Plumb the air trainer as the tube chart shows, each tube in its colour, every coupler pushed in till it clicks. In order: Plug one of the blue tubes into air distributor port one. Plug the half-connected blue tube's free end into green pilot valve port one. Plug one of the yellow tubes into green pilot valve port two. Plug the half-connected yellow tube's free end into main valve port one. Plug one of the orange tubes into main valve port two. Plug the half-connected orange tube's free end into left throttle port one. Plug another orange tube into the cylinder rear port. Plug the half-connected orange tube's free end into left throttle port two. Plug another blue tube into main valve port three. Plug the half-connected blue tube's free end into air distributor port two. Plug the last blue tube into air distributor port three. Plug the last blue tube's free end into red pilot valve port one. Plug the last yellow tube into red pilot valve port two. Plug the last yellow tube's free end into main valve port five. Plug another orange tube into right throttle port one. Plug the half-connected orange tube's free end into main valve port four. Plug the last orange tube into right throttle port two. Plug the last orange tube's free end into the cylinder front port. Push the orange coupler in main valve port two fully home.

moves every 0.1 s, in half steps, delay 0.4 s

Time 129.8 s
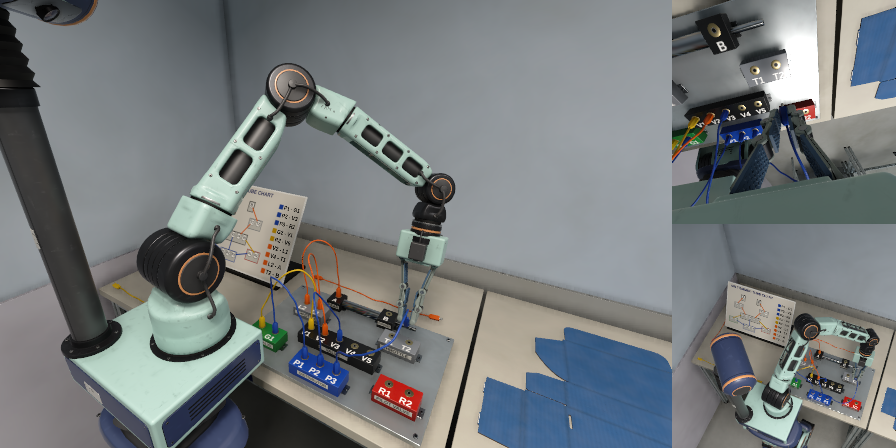C523 R539615389478589461587500451013e481510420

R495524496498500501500
hold
R500500500
hold
hold
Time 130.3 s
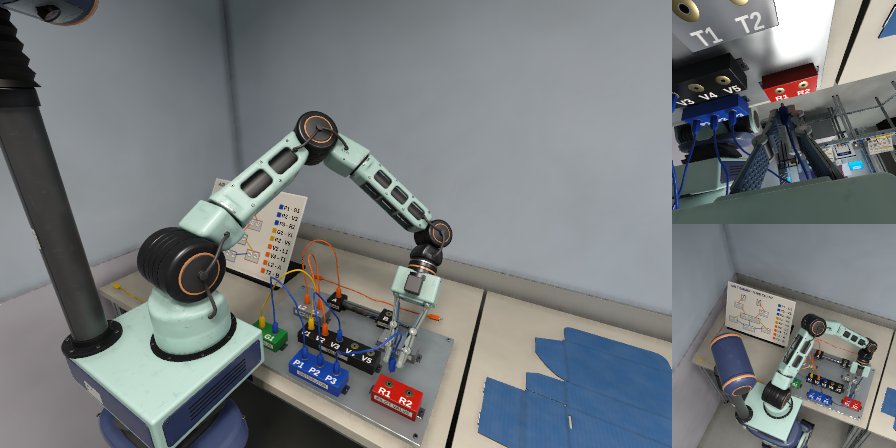C523 R533629376464571439586500450013e488527429

R499506498
R498512496
R499516498
R500518500
R500516500
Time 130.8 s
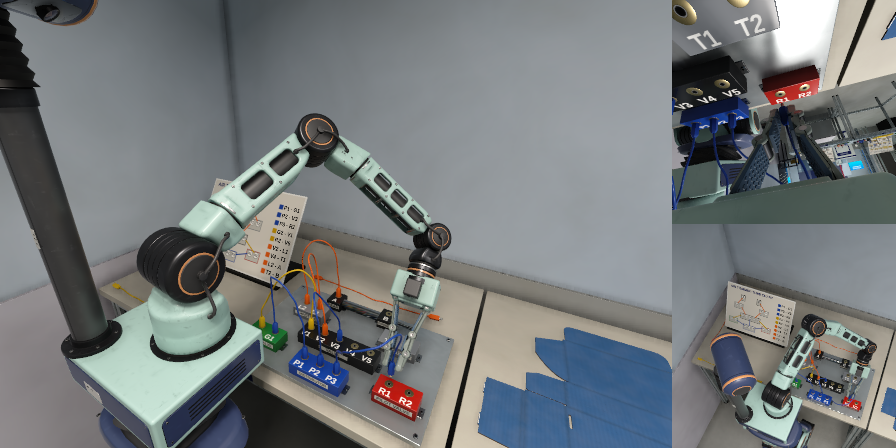C523 R533630376465571439587500450013e488527429

R500512500
R500510500
R500512500
R500514500
R500516500
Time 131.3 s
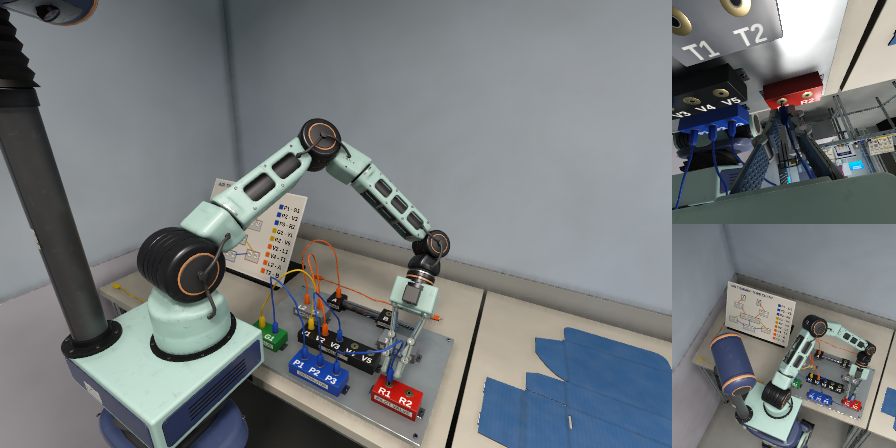C523 R532634376464571439587500450013e490529430

R500520500
R500524500
R500520500
hold
R500508500
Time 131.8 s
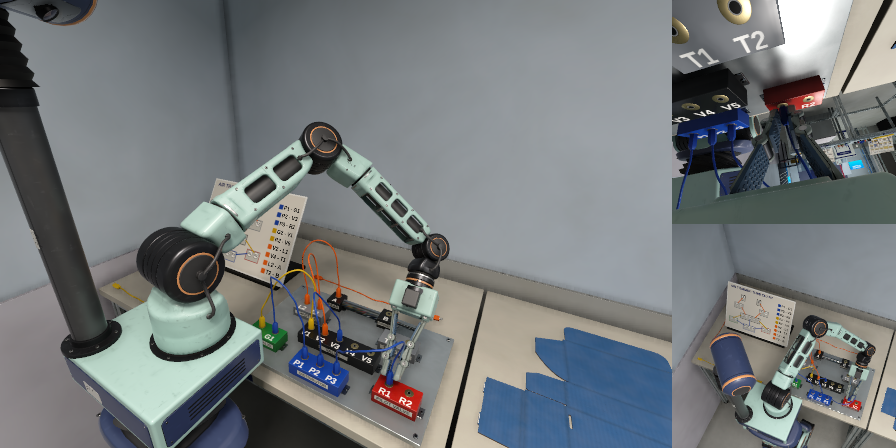C523 R532636376464570439586500450013e491531430

R500500500
hold
hold
R501500502500500500514
hold
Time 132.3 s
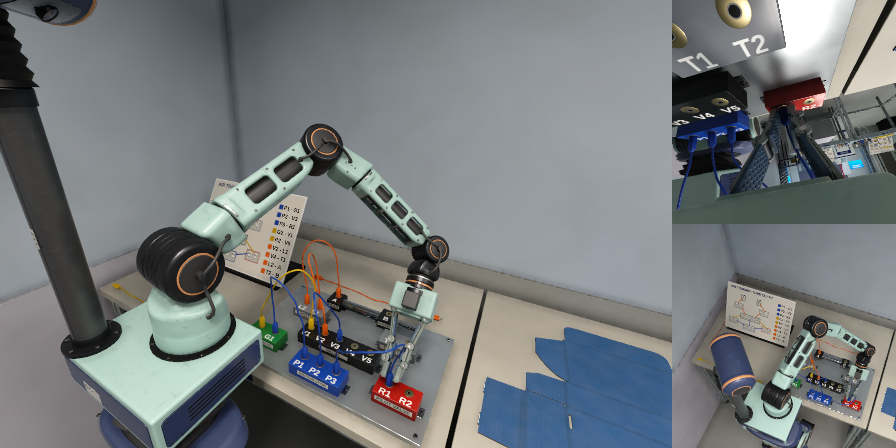C523 R532637376464571439587500450013e490531430

hold
hold
R501496502
R506484511
R512470521
